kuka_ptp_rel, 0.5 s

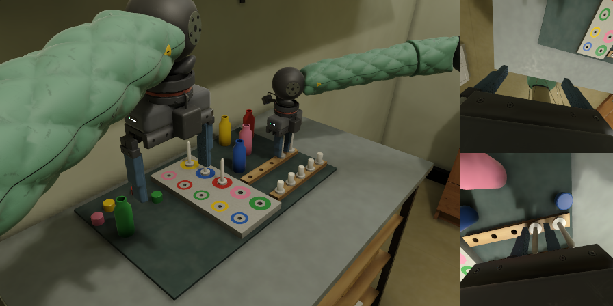R joints 99 54 -106 106 -87 80 -128, 764 -302 42, 0 0 -100, -2 -100 0, 30. L joints 118 57 -95 123 -67 97 -113, 596 238 302, 0 0 -100, 0 -100 0, 110. Torso joints 588. Base. Camera 235 523 610, 57 -64 -51, -74 -67 1

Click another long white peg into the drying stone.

R: PTP_REL {A1 -0.10, A2 -0.12, A3 0.02, A4 -0.05, A5 -0.05, A6 -0.06, A7 0.09}
